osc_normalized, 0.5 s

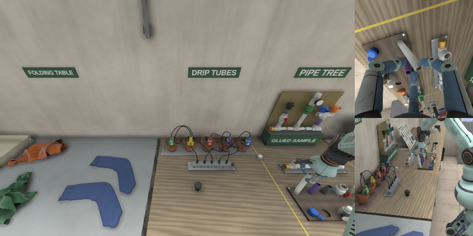R 421 -442 947, 13 -13 -98, 69 -70 19, 33, tips 0 -26 145, 20 12 144, -20 11 144. Base. Camera 60 209 1550, 82 0 -58, 0 -100 0

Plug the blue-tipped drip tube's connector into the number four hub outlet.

[0.007, -0.012, -0.078, -0.002, 0.005, -0.001, 0.35, 0.000, 0.000, 0.000, 0.000, 0.000, 0.000, 0.000, 0.000, 0.000, 0.000, 0.000, 0.000]
